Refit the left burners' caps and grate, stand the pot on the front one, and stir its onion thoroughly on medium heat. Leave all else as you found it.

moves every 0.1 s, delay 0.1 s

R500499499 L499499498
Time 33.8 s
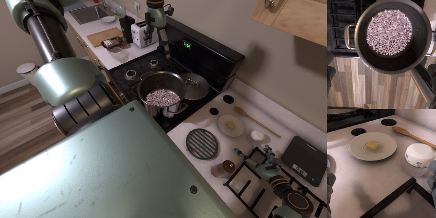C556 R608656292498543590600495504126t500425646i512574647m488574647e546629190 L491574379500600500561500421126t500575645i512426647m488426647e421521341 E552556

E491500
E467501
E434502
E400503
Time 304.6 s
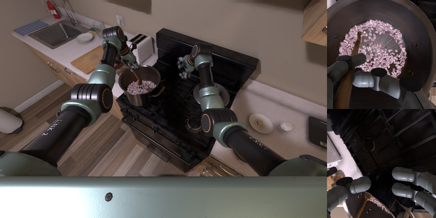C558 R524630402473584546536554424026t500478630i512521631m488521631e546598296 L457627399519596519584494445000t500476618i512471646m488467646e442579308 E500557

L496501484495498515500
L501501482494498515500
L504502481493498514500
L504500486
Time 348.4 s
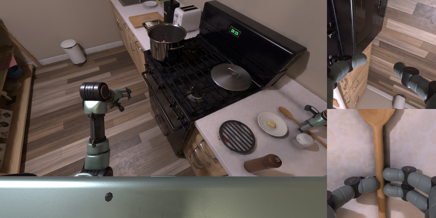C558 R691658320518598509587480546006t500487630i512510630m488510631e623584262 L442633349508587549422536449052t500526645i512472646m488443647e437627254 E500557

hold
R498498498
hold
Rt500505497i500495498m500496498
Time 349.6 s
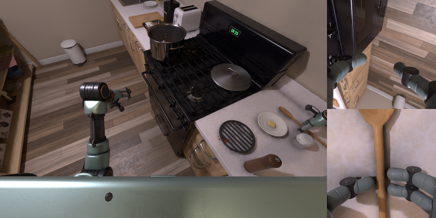C558 R691657320518598509587480546020t500480630i512517630m488517631e623584261 L442633349508587549422536449052t500526645i512472646m488443647e437627254 E500557

R499478499m500502500
R499471498
R498465499500500501500
R496462501
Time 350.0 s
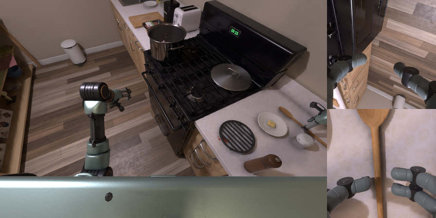C558 R691650320518598509587480546024t500479630i512519630m488520631e625582257 L442633349508587549422536449052t500526645i512472646m488443647e437627254 E500557

R488461507501500501500
R478464513501501501500
R468468518501501501500
R462472520502501501500
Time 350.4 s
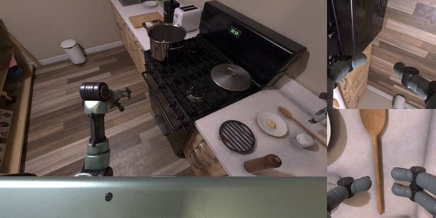C558 R687635323517598510587480545024t500479630i512520630m488520631e629577254 L442633349508587549422536449052t500526645i512472646m488443647e436627254 E500557

R457477520
R454482517501501500500
R450486516502502500500
R449490514502502500500
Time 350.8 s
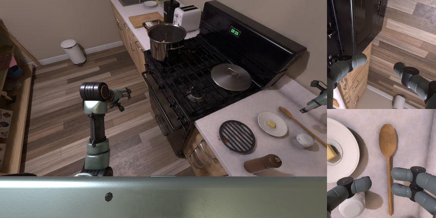C558 R671626332517598512588480544024t500479630i512520630m488520631e629577252 L442633349508587549422536449052t500526645i512472646m488443647e437627254 E500557

R449494513503502500500
R448498513504502500500
R448501512505502499500
R448502512506502500500
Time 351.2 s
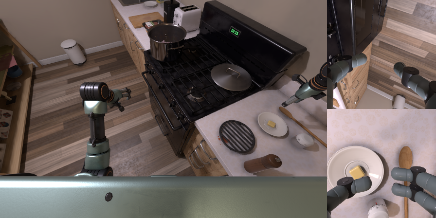C558 R647624339518597516589477539024t500479630i512520630m488520631e626584252 L442633349508587549422536449052t500526645i512472646m488443647e437627254 E500557

R451502511508503501500
R456503510508504501500
R467503507507503501500
R478501505505502501500
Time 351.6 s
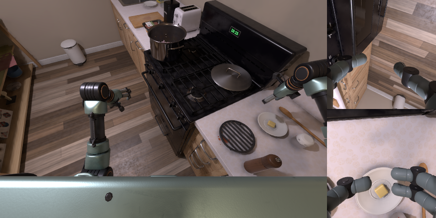C558 R629625344519595525591473533024t500479630i512520630m488520631e621592253 L442633349508587549422536449052t500526645i512472646m488443647e437627254 E500557

R489500502
hold
hold
hold
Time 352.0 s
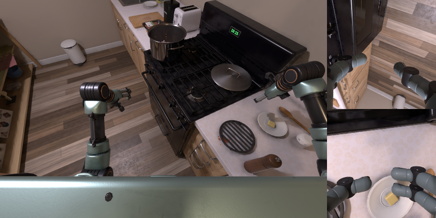C558 R625626345519594528591473531024t500479630i512520630m488520631e620594253 L442633349508587549422536449052t500526645i512472646m488443647e437627254 E500557

hold
hold
hold
R500499499
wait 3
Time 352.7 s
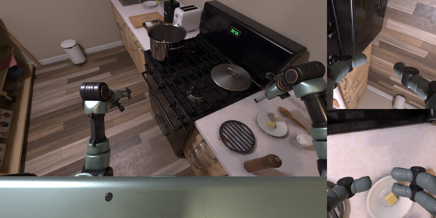C558 R625626345519594528591473531024t500479630i512520630m488520631e620593253 L442633349508587549422536449052t500526645i512472646m488443647e437627254 E500557

hold
hold
hold
hold
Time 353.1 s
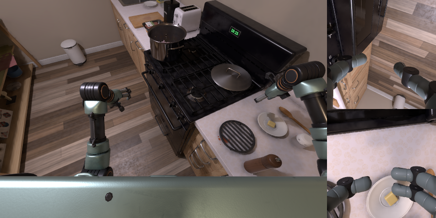C558 R625626345519594528591473531024t500479630i512520630m488520631e620593253 L442633349508587549422536449052t500526645i512472646m488443647e437627254 E500557

hold
hold
hold
hold
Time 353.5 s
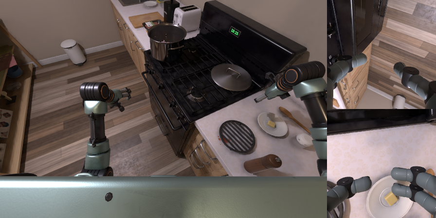C558 R625626345519594528591473531024t500479630i512520630m488520631e620593253 L442633349508587549422536449052t500526645i512472646m488443647e437627254 E500557

done
